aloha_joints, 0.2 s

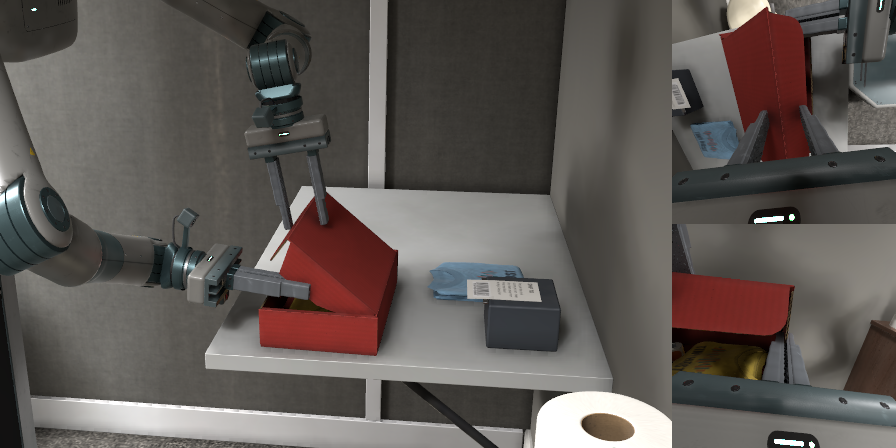R joints 28 29 -97 95 -58 -86 116, 555 -140 99, 99 -6 -10, -7 -100 -4, 2. L joints 58 16 -84 104 49 -93 -6, 537 -7 168, 19 0 -98, -98 1 -19, 50. Torso joints 898. Base. Camera 768 -1348 634, -13 94 -33, 99 13 0
[1.019, 0.280, -1.466, 1.818, 0.851, -1.628, -0.097, 0.39, 0.497, 0.502, -1.687, 1.664, -1.012, -1.502, 2.022, 0.02, 0.898, 0.000, 0.000, 0.000]

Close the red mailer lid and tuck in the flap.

[1.017, 0.277, -1.463, 1.786, 0.862, -1.610, -0.120, 0.36, 0.497, 0.506, -1.692, 1.668, -1.022, -1.496, 2.032, 0.03, 0.898, 0.000, 0.000, 0.000]
